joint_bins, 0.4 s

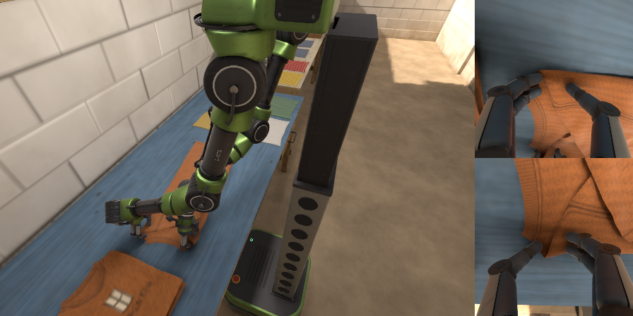R joints -62 17 56 33 -44 125, 289 256 821, 0 0 -100, 14 -99 0, 36, tips 0 -27 146, 12 26 147, -12 26 147. L joints 19 10 65 40 -85 72, 494 286 820, 0 -1 -100, 14 -99 1, 36, tips 0 27 146, 12 -26 147, -12 -26 146. Torso joints 786. Base. Camera -102 655 1725, 29 -69 -67, -93 -38 -2

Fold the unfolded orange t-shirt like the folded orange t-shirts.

128 128 127 128 129 127 55 128 132 128 128 124 128 128 125 128 128 128 128 128 128 128 57 128 124 128 128 132 129 128 131 128 128 128 128 128
